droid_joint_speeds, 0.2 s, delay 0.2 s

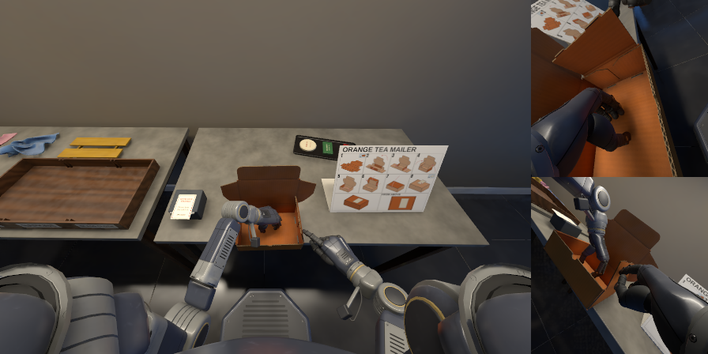R joints 14 -41 17 113 87 -58 -99, 299 -177 895, 46 27 -85, 71 47 53, 0, tips 33 78 94, 29 112 121, 5 40 64, -10 38 58, -22 38 55. L joints -57 7 39 87 25 -69 -55, 395 -18 818, 0 0 -100, -37 93 0, 33, tips 15 -22 125, 21 -70 125, 4 -70 125, -12 -71 121, -28 -72 109. Torso joints 671. Base. Head 0 52. Camera 105 -1 1526, 62 0 -78, 0 -100 0

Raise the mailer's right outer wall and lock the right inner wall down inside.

[-0.07, 0.33, 0.62, -0.55, 0.10, -0.34, 0.24, 1.00, 0.000, 0.000, 0.000, 0.000, 0.000, 0.000, 0.000, 0.000, 0.000, 0.000, 0.000, 0.000, 0.000, 0.000, 0.000, 0.00, 0.00, 0.00, 0.00, 0.00, 0.00, 0.00, 0.67, 0.004, -0.012, -0.002, 0.000, 0.000, 0.000, 0.000, 0.000, 0.000, 0.000, 0.000, 0.000, 0.000, 0.000, 0.000, 0.000, 0.000, 0.000, 0.00, 0.00, 0.00]
